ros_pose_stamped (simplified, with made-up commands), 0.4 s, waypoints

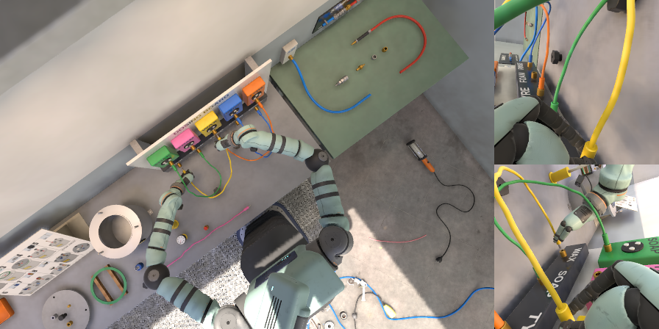R 635 -118 193, 47 -4 -88, 8 100 0, 2, tips 11 30 104, 13 49 106, 6 38 52. L 633 110 60, 55 4 -84, 0 100 5, 3, tips 11 -27 105, 14 -47 105, 6 -38 53. Base. Camera 420 -119 1323, 6 -3 -100, -59 -80 -1
right_pose: {position: {x: 0.6348, y: -0.1176, z: 0.1927}, orientation: {x: 0.040, y: 0.970, z: -0.010, w: 0.241}}
right_gripper: {position: 0.0015}
right_thumb: {thumb_x: 0.0106, thumb_y: 0.0296, thumb_z: 0.1041}
right_index: {index_x: 0.0131, index_y: 0.0495, index_z: 0.1059}
right_middle: {middle_x: 0.0057, middle_y: 0.0380, middle_z: 0.0521}
left_pose: {position: {x: 0.6327, y: 0.1097, z: 0.0602}, orientation: {x: 0.010, y: 0.958, z: 0.025, w: 0.284}}
left_gripper: {position: 0.0028}
left_thumb: {thumb_x: 0.0114, thumb_y: -0.0273, thumb_z: 0.1046}
left_index: {index_x: 0.0138, index_y: -0.0473, index_z: 0.1054}
left_middle: {middle_x: 0.0058, middle_y: -0.0382, middle_z: 0.0528}
base: {forward: 0.0000, left: 0.0000, turn_left: 0.000}

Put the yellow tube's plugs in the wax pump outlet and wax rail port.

right_pose: {position: {x: 0.6407, y: -0.1163, z: 0.1930}, orientation: {x: 0.040, y: 0.975, z: -0.010, w: 0.217}}
right_gripper: {position: 0.0000}
right_thumb: {thumb_x: 0.0126, thumb_y: 0.0411, thumb_z: 0.1002}
right_index: {index_x: 0.0151, index_y: 0.0367, index_z: 0.1016}
right_middle: {middle_x: 0.0057, middle_y: 0.0376, middle_z: 0.0526}
left_pose: {position: {x: 0.6389, y: 0.1113, z: 0.0609}, orientation: {x: 0.009, y: 0.959, z: 0.022, w: 0.281}}
left_gripper: {position: 0.0000}
left_thumb: {thumb_x: 0.0136, thumb_y: -0.0391, thumb_z: 0.1012}
left_index: {index_x: 0.0155, index_y: -0.0359, index_z: 0.1011}
base: {forward: 0.0001, left: 0.0000, turn_left: 0.000}
